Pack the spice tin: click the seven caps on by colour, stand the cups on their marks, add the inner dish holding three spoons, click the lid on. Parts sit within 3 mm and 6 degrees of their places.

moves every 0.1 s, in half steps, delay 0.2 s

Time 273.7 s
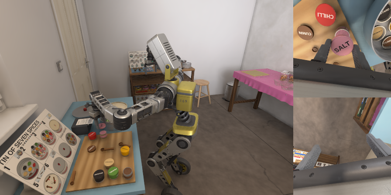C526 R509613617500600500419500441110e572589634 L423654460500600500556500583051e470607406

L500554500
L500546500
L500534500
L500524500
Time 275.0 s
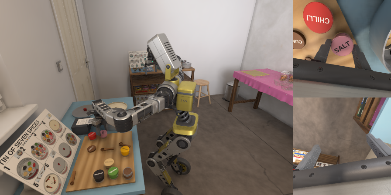C526 R510613617500600500419500441110e572589634 L422669460499600500556500583051e470610405

L502514499
L502500499
L502488499
L502478499
L500482500
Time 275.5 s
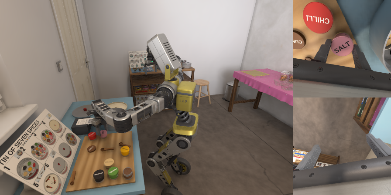C526 R509614617500600500419500441110e572589634 L423669460500600500556500583051e470610405

hold
hold
hold
L500510500
L500520500
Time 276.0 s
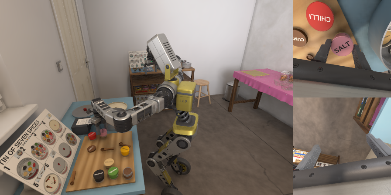C526 R509613617500600500419500441110e572589634 L423666460500600500556500583051e470610405

L500516500
hold
hold
hold
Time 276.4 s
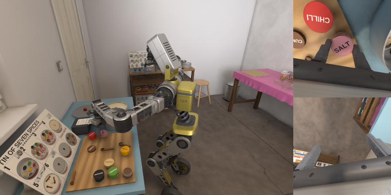C526 R509613617500600500419500441110e572589634 L423669460500600500556500583051e470610405

L500500500500500500515
hold
hold
hold
hold
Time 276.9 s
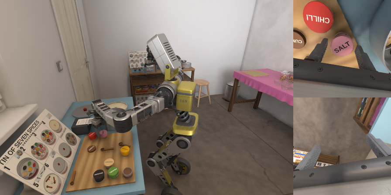C526 R509613617500600500419500441110e572589634 L423669460500600500556500583066e470610405

hold
L500474500
L497448497
L493432482
L486432462e512478493
L476462437
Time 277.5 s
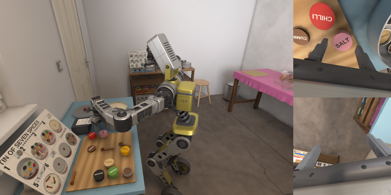C526 R509613617500600500419500441110e572589634 L422662459500600500556500583066e470609405

L467498421
L465520412
L466524416
L473522431
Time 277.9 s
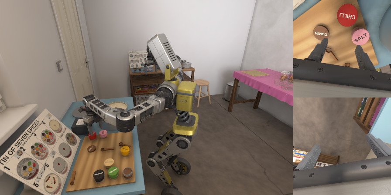C526 R509613617500600500419500441110e572589634 L416656445501600500556500583066e473607402

L480518449
L490510472
L496504493498500501500
hold
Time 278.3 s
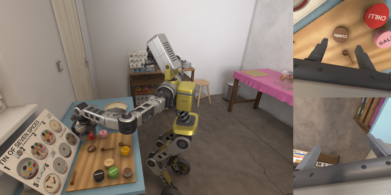C526 R509613617500600500419500441110e572589634 L411660431501600500556499583066e476608400

hold
L501522502
L500544503
L500562500
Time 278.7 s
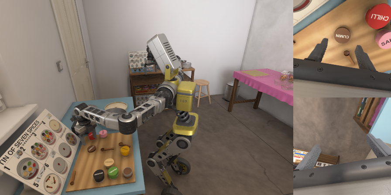C526 R509613617500600500419500441110e572589634 L411662431500600500556500583066e476609400

L500566500
L500550500
L500528500
L500512500
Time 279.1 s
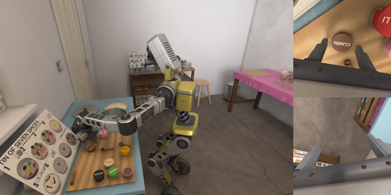C526 R509613617500600500419500441110e572589634 L411674431500600500556500583066e476611400

hold
L500500500
L500500500500500500469
hold
hold
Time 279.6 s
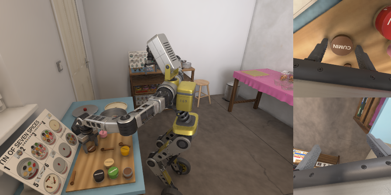C526 R509613617500600500419500441110e572589634 L411676431500600500556500583066e476611401

hold
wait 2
L514478488
L532456476
L555452459
